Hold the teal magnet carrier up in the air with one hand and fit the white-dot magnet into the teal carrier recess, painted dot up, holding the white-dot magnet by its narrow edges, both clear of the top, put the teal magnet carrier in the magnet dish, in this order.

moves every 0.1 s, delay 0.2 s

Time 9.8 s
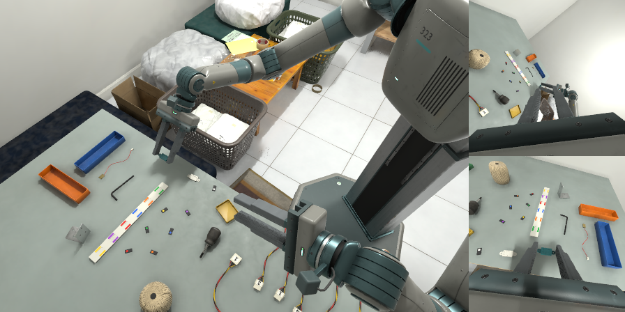C555 R443695385468575443410493542047e530665475 L502640320427540555497417556032e612671272

R517487491500478501500 L491542544479505500500e480505520
R517488490500478502500 L491542543479505501500e480505522
R518489490501477502500 L491543543478505501500e480505523
R519490489500477502500 L491544542479506501500e479504525
R519490489500477502500 L491544541479506500500e479504527
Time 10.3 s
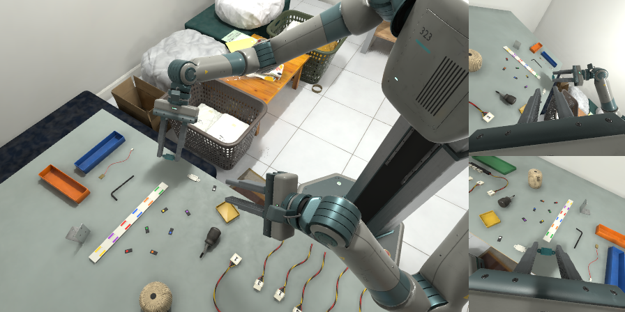C555 R450690381486575435401490509047e525660475 L496659340431556546503440580032e604674281

R519492489500477502500 L491544540479506500500e479504528
R519492490500477502500 L491545539479506501500e480504529
R519493490500478502500 L491547538479505501500e481504530
R520494490500478502500 L490548535479505501500e482504530
R520494489499478502500 L490548532480505501500e483502530
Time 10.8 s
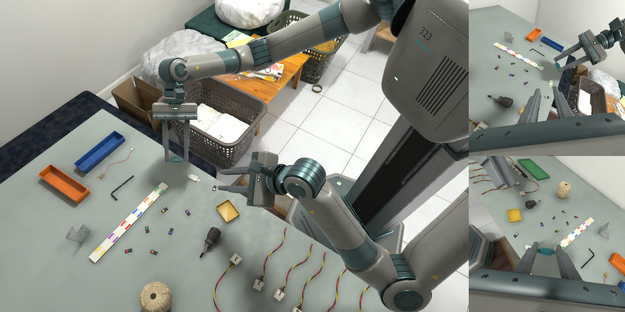C555 R458687377505575434403487478047e520655471 L492678356434568533511465593032e595676293

R519495490499478502500 L490548527480506501500e485502528
R516495491499481502500 L491543521483505501500e488501525
R514496493500485501500 L492536514486504500500
R510496495500490501500 L495524508491502500500
L498512503495501500500
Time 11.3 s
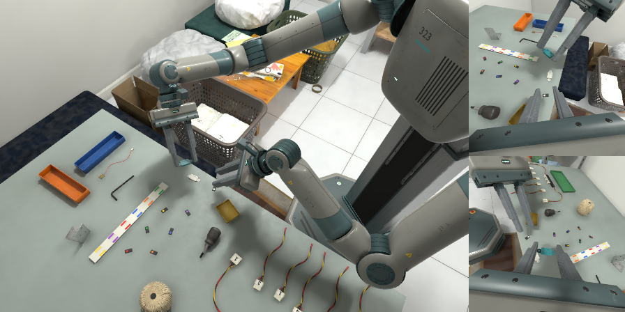C555 R465685373524574437416484449047e516652465 L486699368436575517518494598032e589677305

L501504501
hold
hold
R501499499500500500500
hold
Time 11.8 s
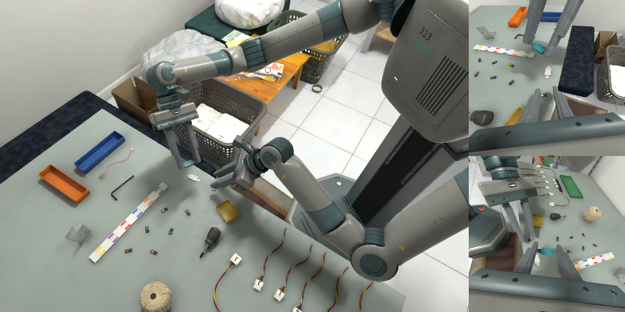C555 R467684372527574439419483443047e515651464 L485704370437576513520500598032e588677306

hold
hold
hold
L501499499
R502499499 L501499498
R502499498
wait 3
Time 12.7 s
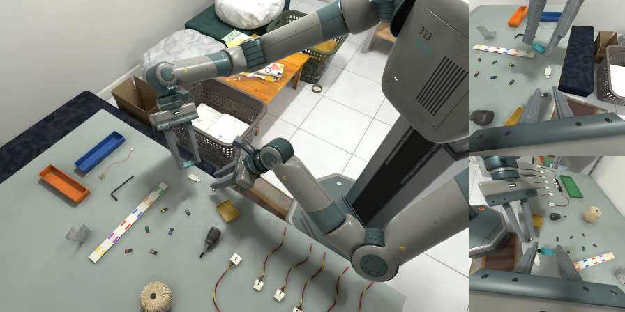C555 R467685371527574439419483443047e515651463 L485704370437576513520500598032e588677306

L497501495500503500500
L494502491500505500500
L494502490500505501500
hold
hold
hold
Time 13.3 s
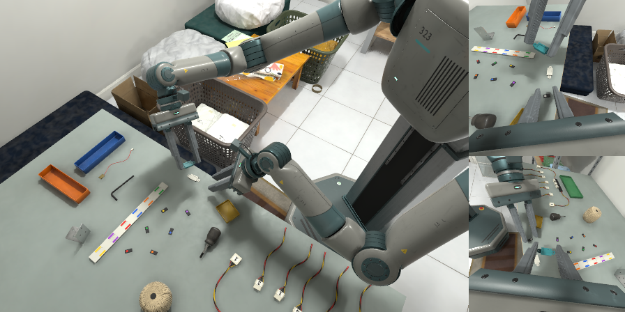C555 R467685371527574439419483443047e515651463 L483705367437576516525500597032e588675302

hold
R501499500
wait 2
L501500500500498500500
L501501500500495500500
L501503500500494500500
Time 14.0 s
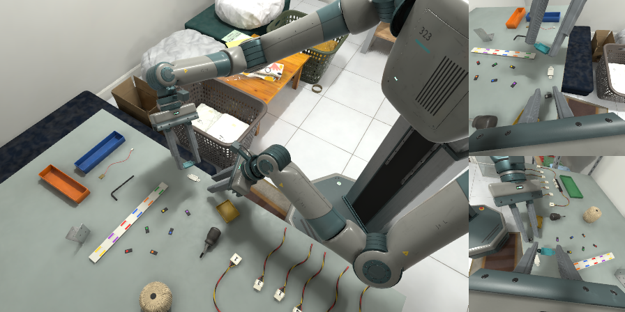C555 R467685372527574439419483443047e515651463 L483705367437576516524500597032e588675302

L501504500
L500506500
L500506500
L499506500
L500506500
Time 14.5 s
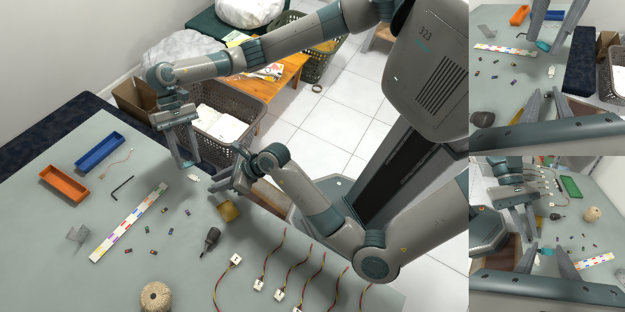C555 R467684372527574439419483443047e515651463 L483707367436576512519500598032e588677305

L500506500
L500506500
L499506500
L501499499
hold
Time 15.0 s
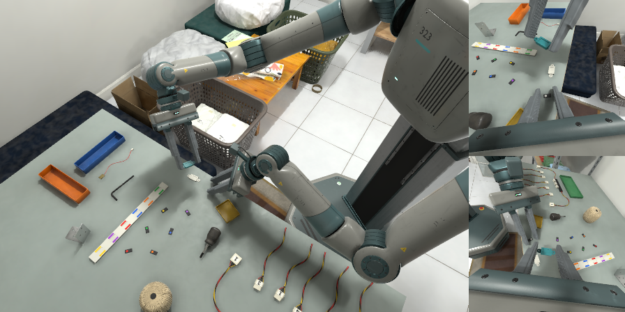C555 R467684372527574439419483443047e515651463 L483709367436575512519500598032e589677305

hold
hold
hold
hold
L502498499500500500492
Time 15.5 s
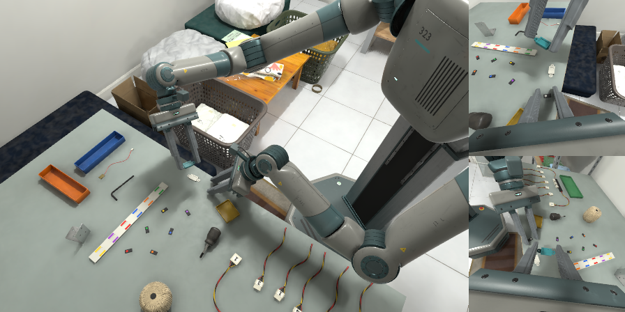C555 R467684372527574439419483443047e515651463 L482709367436576512519500598032e588677305

L502497499
L502497499
hold
hold
hold
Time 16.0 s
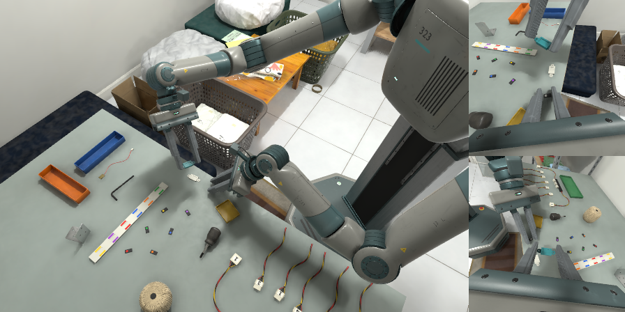C555 R467684372527574439419483443047e515651463 L483708367436576512519500598024e588677305

hold
L501499500500500500476
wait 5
R505498498500498500500 L502492499499501499500
R511497495500495501500 L502481499496504498500
R519497490499491501500 L505466497493507497500
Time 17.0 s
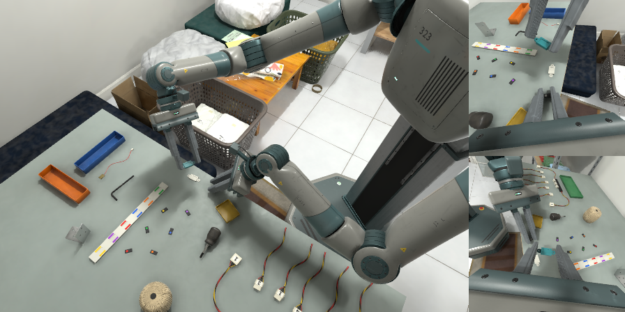C555 R467684372528574439420483443047e515651463 L483708367437576512519500598018e588676305

R526497487499487501500 L509454495490510496500e473475489
R531497484499484501500 L515447491488512496500e471469484
R533497483499483501500 L521446488486513496500e467458474
R534498483499483501500 L525448485486513496500e466447464
R532498485499483501500 L527452482486513496500e467436457
